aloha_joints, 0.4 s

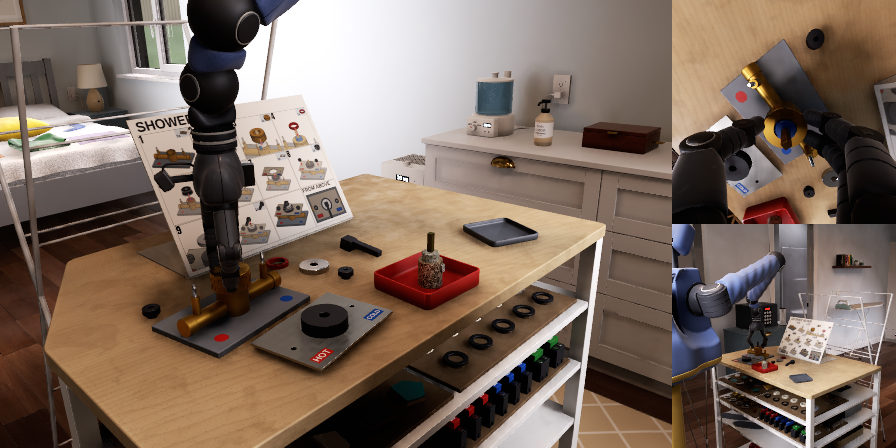R joints 110 -1 -132 85 -49 24 -140, 787 113 82, 1 0 -100, 73 -68 1, 48, tips 0 -36 176, 15 34 178, -15 37 178. Torso joints 742. Camera 233 694 420, 50 -80 -33, -85 -52 -4
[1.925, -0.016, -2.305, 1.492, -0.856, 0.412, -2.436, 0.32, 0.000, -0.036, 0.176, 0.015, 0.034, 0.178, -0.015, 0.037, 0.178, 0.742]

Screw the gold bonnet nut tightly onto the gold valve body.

[1.863, 0.030, -2.203, 1.472, -0.973, 0.355, -1.930, 0.22, 0.000, -0.015, 0.170, 0.015, 0.019, 0.174, -0.015, 0.020, 0.174, 0.742]
